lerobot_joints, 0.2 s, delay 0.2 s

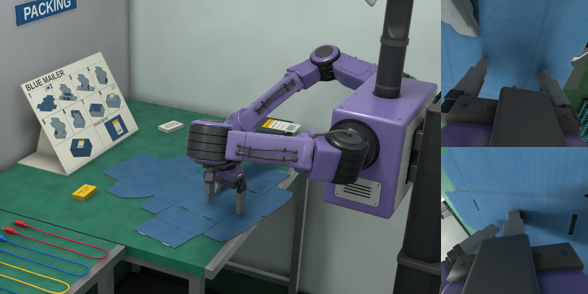R joints 97 30 60 97 -58 -35 67, 506 8 16, 9 58 -81, -11 -80 -58, 0. L joints 100 37 64 113 -69 -72 -5, 433 78 28, 2 -14 -99, -99 14 -4, 94. Torso joints 705. Base. Camera -330 1572 929, 43 -81 -40, -88 -48 4
{"right_j1.pos": 96.6, "right_j2.pos": 29.8, "right_j3.pos": 60.1, "right_j4.pos": 96.6, "right_j5.pos": -58.1, "right_j6.pos": -34.8, "right_j7.pos": 67.1, "right_grip.pos": 0, "left_j1.pos": 100.5, "left_j2.pos": 37.4, "left_j3.pos": 64.4, "left_j4.pos": 113.3, "left_j5.pos": -68.6, "left_j6.pos": -71.5, "left_j7.pos": -5.3, "left_grip.pos": 100, "t1.pos": 705.0, "forward.pos": 0.0, "left.pos": 0.0, "turn_left.pos": 0.0}

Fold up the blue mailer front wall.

{"right_j1.pos": 95.6, "right_j2.pos": 29.1, "right_j3.pos": 60.0, "right_j4.pos": 95.3, "right_j5.pos": -57.9, "right_j6.pos": -35.2, "right_j7.pos": 66.6, "right_grip.pos": 0, "left_j1.pos": 100.7, "left_j2.pos": 46.9, "left_j3.pos": 60.2, "left_j4.pos": 132.9, "left_j5.pos": -89.4, "left_j6.pos": -66.2, "left_j7.pos": 7.1, "left_grip.pos": 100, "t1.pos": 704.7, "forward.pos": 0.0, "left.pos": 0.0, "turn_left.pos": 0.0}
